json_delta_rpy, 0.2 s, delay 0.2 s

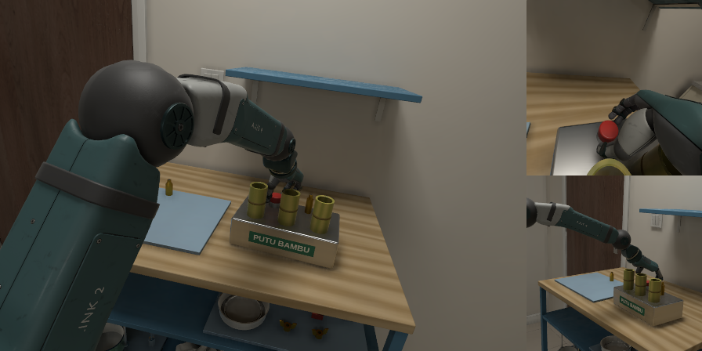R 727 49 106, 16 34 -93, 91 -42 0, 46, tips 15 16 124, 24 77 126, 6 77 125. Camera 39 -225 458, 84 39 -37, 46 -88 12

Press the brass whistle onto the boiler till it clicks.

{"arm": {"position": {"x": -0.3, "y": 1.6, "z": 11.1}, "grip": 0.37, "thumb": {"thumb_x": -0.3, "thumb_y": -4.6, "thumb_z": 0.6}, "index": {"index_x": 0.0, "index_y": 2.1, "index_z": 0.1}, "middle": {"middle_x": 0.0, "middle_y": 1.3, "middle_z": 0.6}}}
